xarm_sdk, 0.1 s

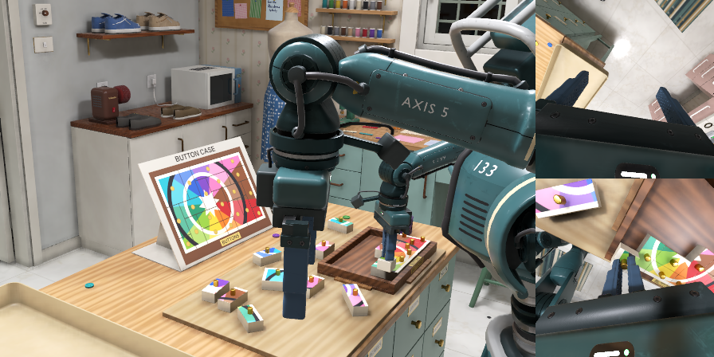R 226 -381 961, 0 0 -100, 32 -95 0, 11. L 371 451 1291, 0 0 -100, 0 100 0, 110. Base. Camera 328 1016 1569, 13 -95 -30, -99 -15 2
right.set_servo_cartesian([225.5, -381.4, 960.6, 179.9, -0.2, 18.8])
right.set_gripper_position(81)
left.set_servo_cartesian([371.5, 451.2, 1290.9, 180.0, 0.1, -179.9])
left.set_gripper_position(850)
base.move(0.0, 0.0, 0.0)

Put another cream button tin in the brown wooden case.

right.set_servo_cartesian([223.5, -385.3, 953.8, 179.8, 0.0, 18.8])
right.set_gripper_position(4)
left.set_servo_cartesian([372.0, 451.4, 1290.2, 180.0, 0.0, -179.9])
base.move(-0.1, -0.1, 0.0)
